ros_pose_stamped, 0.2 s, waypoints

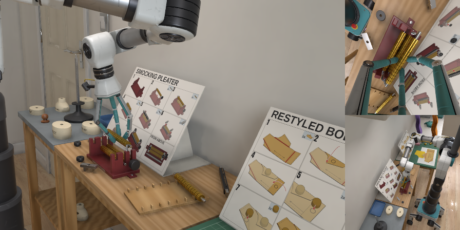R 379 55 93, 21 3 -98, 97 13 22, 25, tips 0 -18 202, 17 9 199, -18 8 200. Camera 4 -1041 500, 44 85 -28, 89 -45 3
pose: {position: {x: 0.3789, y: 0.0551, z: 0.0926}, orientation: {x: 0.653, y: 0.749, z: 0.082, w: 0.071}}
gripper: {position: 0.0254}
thumb: {thumb_x: 0.0000, thumb_y: -0.0182, thumb_z: 0.2023}
index: {index_x: 0.0173, index_y: 0.0086, index_z: 0.1994}
middle: {middle_x: -0.0178, middle_y: 0.0084, middle_z: 0.1995}

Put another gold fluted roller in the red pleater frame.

pose: {position: {x: 0.3787, y: 0.0551, z: 0.0929}, orientation: {x: 0.653, y: 0.749, z: 0.081, w: 0.071}}
gripper: {position: 0.0105}
thumb: {thumb_x: 0.0000, thumb_y: -0.0010, thumb_z: 0.1975}
index: {index_x: 0.0119, index_y: -0.0025, index_z: 0.1963}
middle: {middle_x: -0.0120, middle_y: -0.0025, middle_z: 0.1964}
